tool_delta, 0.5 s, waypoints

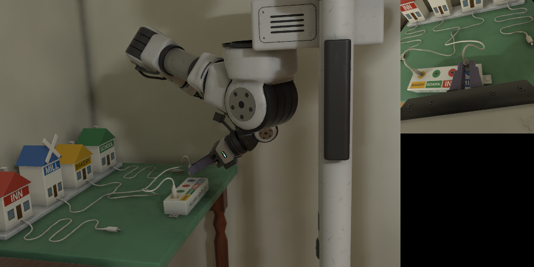R -41 381 1299, -86 49 15, 17 -1 99, 10. Base. Camera 1251, -1 21 98, 100 6 0

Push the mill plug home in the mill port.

R488500507500500500490 B500500500
